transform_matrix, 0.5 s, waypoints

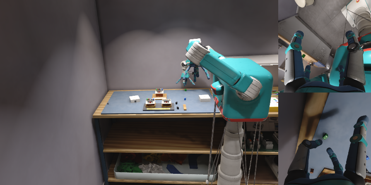R 270 -764 84, 0 1 -100, 37 93 1, 20, tips 0 -17 123, 93 0 111, 0 17 123, -92 0 112. L 271 60 426, 1 50 -87, -1 -87 -50, 126, tips 0 73 123, 73 0 123, 0 -73 123, -73 0 123. Base. Camera 445 1368 864, 13 -92 -37, -99 -11 -7
right matrix: -0.929 0.369 0.001 0.270 0.369 0.929 0.011 -0.764 0.003 0.011 -1.000 0.084; gripper: 0.020; thumb: 0.000 -0.017 0.123; index: 0.093 0.000 0.111; middle: 0.000 0.017 0.123; ring: -0.092 0.000 0.112
left matrix: 1.000 -0.007 0.008 0.271 -0.010 -0.868 0.496 0.060 0.003 -0.496 -0.868 0.426; gripper: 0.126; thumb: 0.000 0.073 0.123; index: 0.073 0.000 0.123; middle: 0.000 -0.073 0.123; ring: -0.073 0.000 0.123
base: 0.000 0.000 0.000

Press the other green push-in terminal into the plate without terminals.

right matrix: -0.932 0.361 -0.008 0.265 0.361 0.932 0.009 -0.764 0.011 0.005 -1.000 0.053; gripper: 0.021; index: 0.096 0.000 0.108; ring: -0.096 0.000 0.108
left matrix: 1.000 -0.008 0.007 0.271 -0.010 -0.868 0.496 0.060 0.003 -0.496 -0.868 0.426
